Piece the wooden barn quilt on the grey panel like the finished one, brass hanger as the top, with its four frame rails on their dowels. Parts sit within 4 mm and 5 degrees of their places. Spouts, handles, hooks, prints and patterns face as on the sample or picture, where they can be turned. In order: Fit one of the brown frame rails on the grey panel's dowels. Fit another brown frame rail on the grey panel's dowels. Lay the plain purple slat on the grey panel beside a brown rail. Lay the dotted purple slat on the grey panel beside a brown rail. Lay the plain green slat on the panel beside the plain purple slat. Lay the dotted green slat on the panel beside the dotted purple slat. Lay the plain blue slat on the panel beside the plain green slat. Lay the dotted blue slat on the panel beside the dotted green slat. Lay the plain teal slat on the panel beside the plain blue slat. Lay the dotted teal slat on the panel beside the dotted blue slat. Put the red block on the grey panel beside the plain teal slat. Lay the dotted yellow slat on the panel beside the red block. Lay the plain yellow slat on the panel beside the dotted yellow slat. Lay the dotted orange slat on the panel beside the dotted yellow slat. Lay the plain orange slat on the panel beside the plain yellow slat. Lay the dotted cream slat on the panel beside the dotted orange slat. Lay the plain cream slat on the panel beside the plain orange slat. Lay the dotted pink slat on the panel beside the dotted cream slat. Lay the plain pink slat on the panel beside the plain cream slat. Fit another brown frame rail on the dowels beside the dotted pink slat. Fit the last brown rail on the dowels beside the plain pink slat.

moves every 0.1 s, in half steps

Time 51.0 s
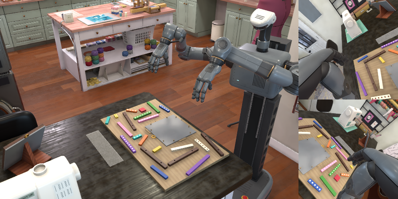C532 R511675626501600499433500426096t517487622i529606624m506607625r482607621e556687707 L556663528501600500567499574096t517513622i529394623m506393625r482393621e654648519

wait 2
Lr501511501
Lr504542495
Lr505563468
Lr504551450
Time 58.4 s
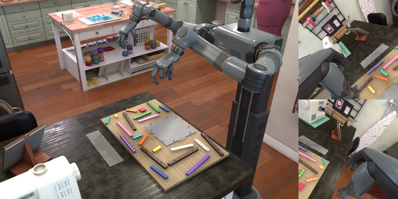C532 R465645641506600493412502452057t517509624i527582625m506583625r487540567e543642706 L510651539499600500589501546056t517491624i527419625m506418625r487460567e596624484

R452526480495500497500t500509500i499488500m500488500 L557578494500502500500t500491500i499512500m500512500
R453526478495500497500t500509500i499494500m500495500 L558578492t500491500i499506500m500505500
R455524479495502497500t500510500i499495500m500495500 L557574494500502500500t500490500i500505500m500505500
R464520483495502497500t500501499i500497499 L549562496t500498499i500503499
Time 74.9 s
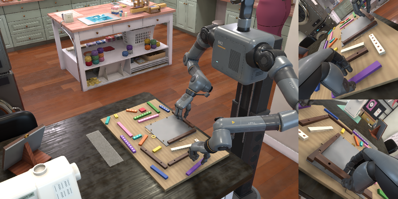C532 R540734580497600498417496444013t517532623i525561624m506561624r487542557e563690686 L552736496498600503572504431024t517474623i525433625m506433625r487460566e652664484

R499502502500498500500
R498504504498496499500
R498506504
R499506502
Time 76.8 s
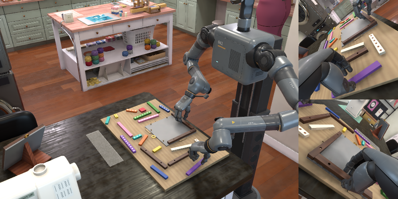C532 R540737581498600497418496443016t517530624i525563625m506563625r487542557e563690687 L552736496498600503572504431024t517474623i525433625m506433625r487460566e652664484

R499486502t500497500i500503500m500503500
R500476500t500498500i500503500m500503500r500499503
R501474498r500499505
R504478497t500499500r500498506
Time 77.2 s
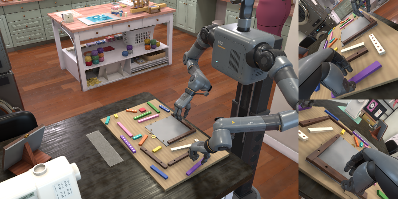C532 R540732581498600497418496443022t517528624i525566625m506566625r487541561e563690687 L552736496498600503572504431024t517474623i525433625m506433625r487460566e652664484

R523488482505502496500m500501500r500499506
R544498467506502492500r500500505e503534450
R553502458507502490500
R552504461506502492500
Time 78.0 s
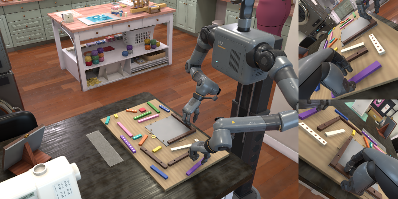C532 R552735572504600502417504444023t517527624i525566624m506566624r487540566e565698675 L552735496498600503572504431024t517474623i525433625m506433625r487460566e653664484

R501524503i500502500
Ri500504501
hold
R502518505505500496500i500505502m500503501
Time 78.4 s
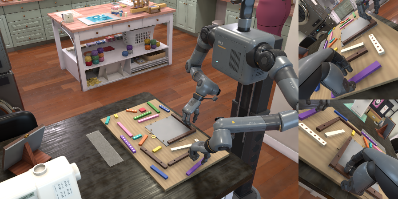C532 R551735571503600501417503444021t517527624i525564623m506565624r487540566e566698675 L552736496498600503572504431024t517474623i525433625m506433625r487460566e652664484

R501502507m500503502 L497510501
R495484513i500506502m500503502 L496520500
R473480540e485478537 L497524501
R452482567i500499500m500499500e482454570 L498520499t500498500i500504500m500503500
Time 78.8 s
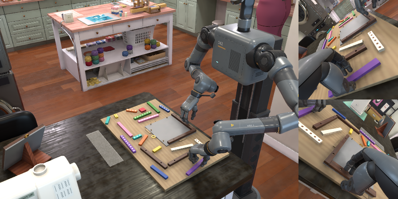C532 R548733577505600503417505444026t517527624i526570625m506569626r487540566e565696678 L552740496498600504572504431024t517474623i525433625m506433625r487460566e652666484

R443490583m500499499e487438586 L501512503t500492500i499506500m500505500
R447496581m500499499e491434583 L500504504t500491500i499506500m500505500
R461504563e495444563 L502502501t500496500i499506500m500505500
R473512540 Lt500501500i500502500m500501500
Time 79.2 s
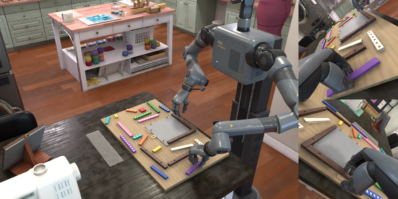C532 R538732593505600502417505444024t517527624i525568625m506567625r487540566e563683695 L551741496498600503572504431014t516469624i525439626m506438625r487460566e651666485

R485528519 Lt501496499i500503499m500502499
R495536506 L501500498t501491497i500504498m500503498r500500498
R500526500 L500486500t501488497i500505498m500504498r500500497
R504518505 L498472504
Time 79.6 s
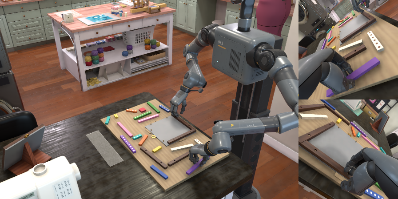C532 R536735594503600501417503445022t517527624i525565624m506566624r487540566e563681697 L552739496498600503572504431013t517468623i525439625m506438624r487460564e652666485

R504498505 L491468518500504500500i499506498m500504498r500500497
R502476505i500503501 L483474536500506500500r500500497
R485472512502500501500 L473482560500506500500r500500497
R469480525499502502500 L469488581500508500500
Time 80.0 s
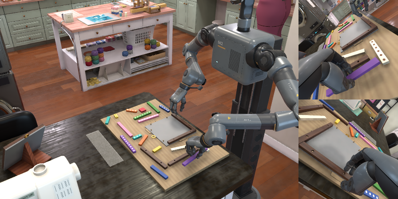C532 R534731596504600502417504445024t517527624i525568625m506567624r487540566e563679699 L548734506498600503569504428013t516468623i525439625m506438624r487460561e650666484

R448490545499502502500i500499500e485446537 L466494593500510500500r500500497
R431496559498502504500e483426545 L465498594500508500500
R421500565498504504500 L463500593500508500500
R420500567498504504500 L464500592500508500500r500499499
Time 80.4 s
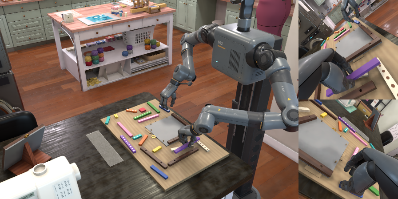C532 R522731607502600501416502447024t517527624i525567625m506567624r487540566e560665707 L541733524499600503565503424013t516468623i525439625m506438624r487460558e641672486

R421498565497502505500 L467498591500508500500
R421500565497502505500 L467500591500508500500
R421498565498504504500e490436515 L466502593502508501500m500504499r500499499
R425498562498504504500e488442510 L467504589502508501500
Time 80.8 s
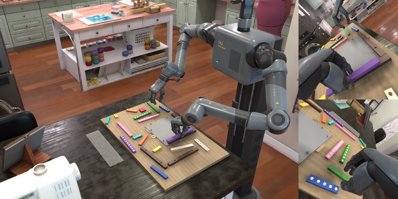C532 R502730623499600499414499449024t517527624i525567625m506567624r487540566e559650713 L533733546499600504559504419013t516468623i525439625m506438624r487459557e630679492

R440498550498502504500e496460507 L473504569499508502500
R460498533498502504500e502478505 L482506547499506502500
R480498517e502494501 L493504523
Re502500501
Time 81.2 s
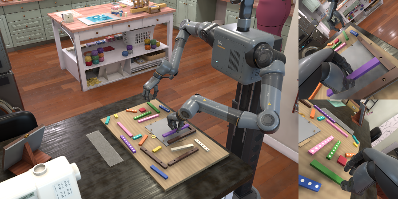C532 R494730629498600497414497450024t517527624i525567625m506567624r487540566e558644714 L529734555499600503556503417013t516468623i525439625m506438625r487458557e623683496

hold
R501500498
L500500500
L500508500500498500500
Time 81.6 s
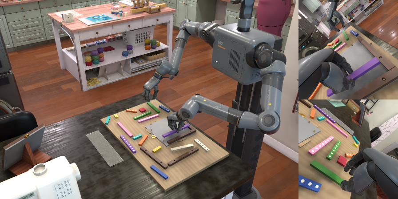C532 R495730629497600497414496450024t517527624i525567625m506567624r487540566e558644714 L530734555498600504556504417013t516468623i525439625m506438625r487458557e623683496

L501516498499496502500t502492498i500504499m500503499r500499500
L503520499t501497500i500502500m500501500
L504518500t500501500i500499500m500499500r500501500
L504512502i500499500m500499500r500501500
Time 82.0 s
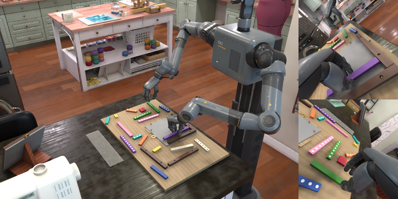C532 R495730629497600497414496450024t517527624i525567625m506567624r487540566e558644714 L530738555498600503558504418015t517469624i525438625m506437625r487458557e624684497

Lt500502500i500498500m500498500
L501502503t500502500i500498500m500497500
L501500503499500497500t500504500i500496500m500496500
L499498502489500490500r500501503
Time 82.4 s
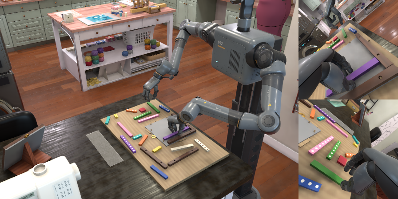C532 R495730629497600497414496450024t517527624i525567625m506567624r487540566e558644714 L530739555499600502558502418022t516472624i525435625m506434625r487459557e624685497

L496496503479502485500r500501505
L495494504473502482500r500501505
L497494505472502481500r500501506
L497496505473502479500r500500505
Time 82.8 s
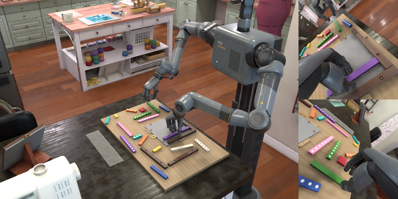C532 R494730629497600497414496450024t517527624i525567625m506567624r487540566e558644714 L530738555511598485556481419024t516474624i525433625m506433625r487460563e614683498

L498496504476502481500
L505496494485502490500
L513498484r500500501
L517500480
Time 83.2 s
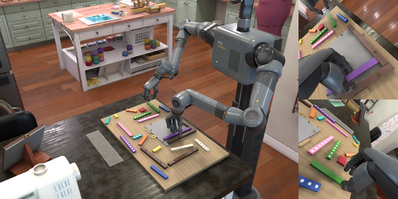C532 R494730629497600497414496450024t517527624i525567625m506567624r487540566e558644714 L532737553519594473552467421024t516474624i525433625m506433625r487460566e608681499

L515500479500500500500
L512500486
L505498494
L496486507
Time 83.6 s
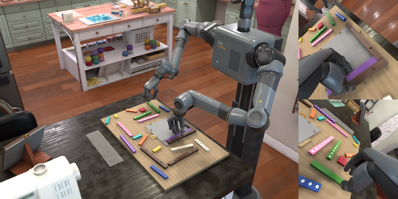C532 R495730629497600497414496450024t517527624i525567625m506567624r487540566e558644714 L534737551519594473552467422024t516474624i525433625m506433625r487460567e611680497

L488472514500498500500
L481472510501490503500
L476482499502480505500
L463490490501472507500
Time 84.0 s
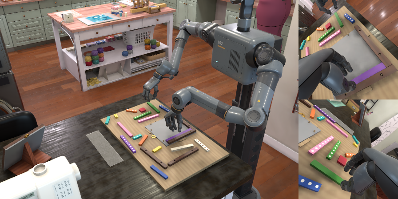C532 R495730629497600497414496450024t517527624i525567625m506567624r487540566e558644714 L529732552519595475561469427024t516474624i525433625m506433625r487460567e609680498

L449494485503468508500
L443498484502466510500
L443500484502464510500
L443498484502464510500
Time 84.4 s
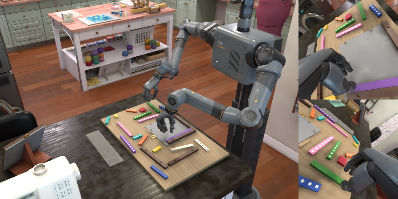C532 R494730629497600497414496450024t517527624i525567625m506567624r487540566e558644714 L518732549519596481578473443024t516474624i525433625m506433625r487460567e605682501

L445498485502466510500
L443500484501466512500
L443500484501466512500
L445500485502466510500
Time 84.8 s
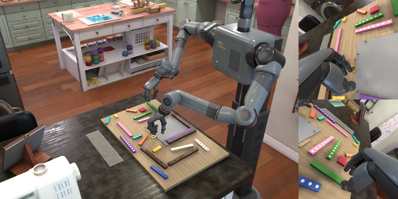C532 R495730629497600497414496450024t517527624i525567625m506567624r487540566e558644714 L504732546516598488593481468024t516474624i525433625m506433625r487460567e601683506

L445500485502464510500
L445500485502464510500
L445500485501466512500
L445500485501466512500
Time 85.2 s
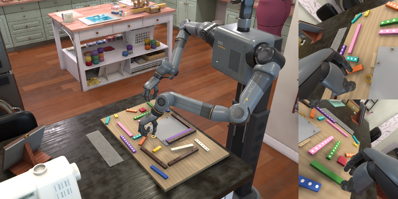C532 R494730629497600497414496450024t517527624i525567625m506567624r487540566e558644714 L493732543513599492599487490024t516474624i525433625m506433625r487460567e595684512

L444500487502466510500
L444498487502466510500
L445498485501466512500
L445500485501466512500
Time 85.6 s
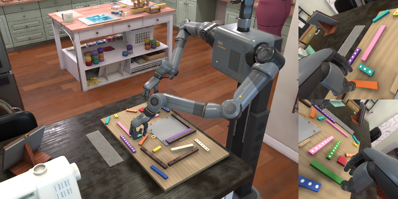C532 R494730629497600497414496450024t517527624i525567625m506567624r487540566e558644714 L479732540506600497598495519024t516474624i525433625m506433625r487460567e588682520

L445502485502464510500
L444504487502464510500
L448508487502466510500
L458514490500470509500
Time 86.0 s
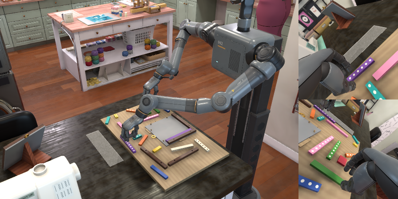C532 R494730629497600497414496450024t517527624i525567625m506567624r487540566e558644714 L468733537501600499590500544024t516474624i525433625m506433625r487460567e579677530

L472516492500476509500
L487510495499486506500
hold
L500500500500500500500
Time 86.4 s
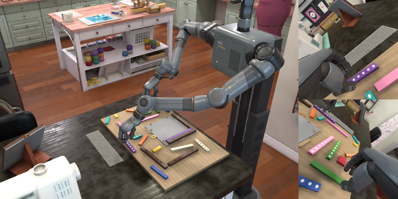C532 R495730629497600497414496450024t517527624i525567625m506567624r487540566e558644714 L465735536497600499586503552024t516474624i525433625m506433625r487460567e576675535

hold
L500500500
L500502500
L498512499
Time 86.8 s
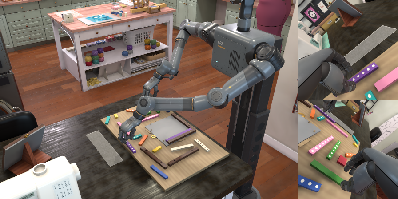C532 R494730629497600497414496450024t517527624i525567625m506567624r487540566e558644714 L465736536498600499586503551024t516474624i525433625m506433625r487460567e576675535

L498522499e495492502
L498524499e494492499
L500520496t500497500i500505500m500504500e496494500
L501514498t500494500i499507500m500506500e498496499
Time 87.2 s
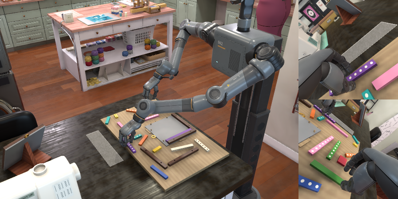C532 R494730629497600497414496450024t517527624i525567625m506567624r487540566e558644714 L464741536498600499586503551021t516472624i525436625m506435625r487460567e574673535

L500506500i499507500m500506500e499496497
Lt500495500i500505500m500506500e499498497
Lt501498499i500503499m500501499
Lt501494498i500505498m500502498r500500498
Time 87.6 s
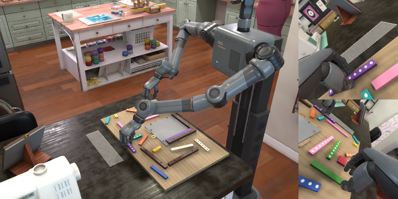C532 R495730629497600497414496450024t517527624i525567625m506567624r487540566e558644714 L464741536498600499586503551014t516470624i525440626m506439625r487460567e574673535

L500498500t501489497i500506498m500503498r500500497
L500486500t501489497m500504498
L504472502t502489497i499506498r500500497e507498474
L518468509499498502500m500505498r500500497
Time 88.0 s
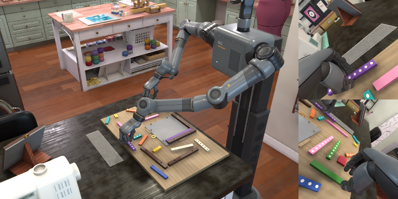C532 R494730629497600497414496450024t517527624i525567625m506567624r487540566e558644714 L465737537497600498586503552012t516469623i525440625m506439624r487460563e574673532

L536472521r500500497
L562482537i499507498r500500497
L581490549501498498500
L589496555t501489497m500504499r500499497e557544473
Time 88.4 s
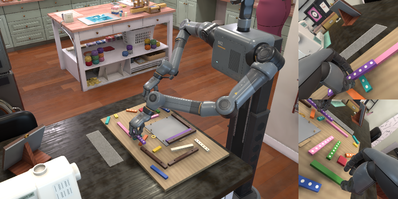C532 R495730629497600497414496450024t517527624i525567625m506567624r487540566e558644714 L479733545497600499585503553012t517469623i525440625m506439624r487460559e584681524

L590498556e556538479
L592502557500498500500e556538488
L590502558r500499499e555538499
L590502556501498498500e555540511
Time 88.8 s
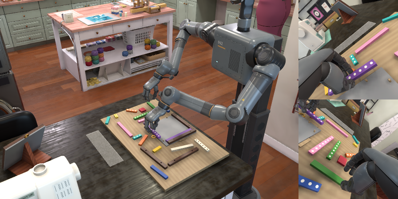C532 R494730629497600497414497450024t517527624i525567625m506567624r487540566e558644714 L499733557496600499584504554012t516469623i525440625m506439625r487458557e596689521

L590500556e552536513
L591502558499498497500e548530511
L590502558e545526512
L589504555e545524512
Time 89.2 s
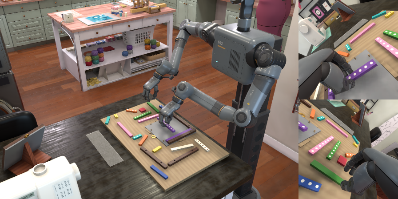C532 R495730629497600497414496450024t517527624i525567625m506567624r487540566e558644714 L518733569497600499583504555012t516469623i525440625m506439625r487458557e607696523

L587506554501498498500e543522513
L569508545e532516512
L547508531
L524506515
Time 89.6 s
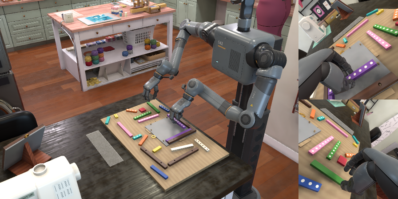C532 R495730629497600497414496450024t517527624i525567625m506567624r487540566e558644714 L532734577497600499583503556012t516469623i525440625m506439625r487458557e615700525

hold
hold
hold
R507504486 L500508500500496500500
